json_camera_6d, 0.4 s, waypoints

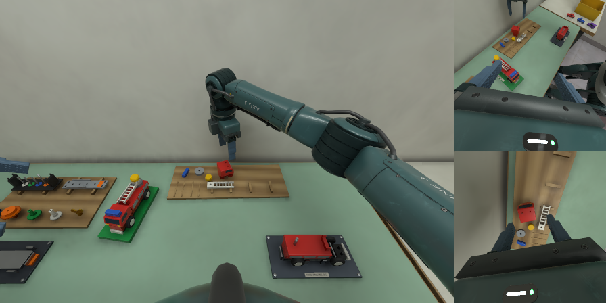R -1 -9 589, 7 75 66, 40 58 -71, 66. L -335 65 283, 73 19 66, 43 63 -65, 110. Base. Head 0 40. Camera 509, 0 -77 -64
{"right": {"position": [-0.001, -0.009, 0.589], "rotation": [0.915, -0.309, 0.258, 0.397, 0.585, -0.708], "gripper": 0.066}, "left": {"position": [-0.335, 0.065, 0.283], "rotation": [0.534, -0.757, -0.376, 0.426, 0.625, -0.654], "gripper": 0.110}, "base": [0.000, 0.000, 0.000], "head": [-0.002, 0.697]}

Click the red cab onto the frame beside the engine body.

{"right": {"position": [-0.007, -0.012, 0.598], "rotation": [0.947, -0.248, 0.206, 0.317, 0.607, -0.728], "gripper": 0.066}, "left": {"position": [-0.335, 0.065, 0.282], "rotation": [0.533, -0.757, -0.377, 0.426, 0.625, -0.654], "gripper": 0.110}, "base": [0.000, 0.000, 0.000], "head": [0.001, 0.697]}
